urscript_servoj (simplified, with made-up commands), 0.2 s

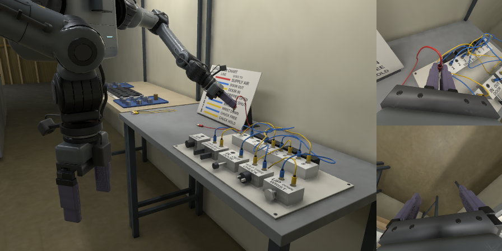R joints -35 98 8 136 -66 -15 136, 261 -383 157, 0 0 -100, 0 100 0, 94. L joints 51 89 -93 125 4 -38 -90, 463 414 177, 78 5 -63, 7 -100 0, 11. Torso joints 575. Base. Camera 549 -805 456, -21 93 -30, 97 23 1
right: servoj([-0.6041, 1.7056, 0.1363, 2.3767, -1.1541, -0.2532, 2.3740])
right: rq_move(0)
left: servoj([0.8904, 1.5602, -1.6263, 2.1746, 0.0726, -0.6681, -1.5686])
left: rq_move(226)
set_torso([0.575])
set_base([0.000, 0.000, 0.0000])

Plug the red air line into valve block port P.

right: servoj([-0.6009, 1.7023, 0.1345, 2.3764, -1.1565, -0.2529, 2.3724])
left: servoj([0.8353, 1.4100, -1.6588, 2.0639, 0.3209, -0.6845, -1.7174])
left: rq_move(255)
set_base([0.000, 0.000, -0.0005])
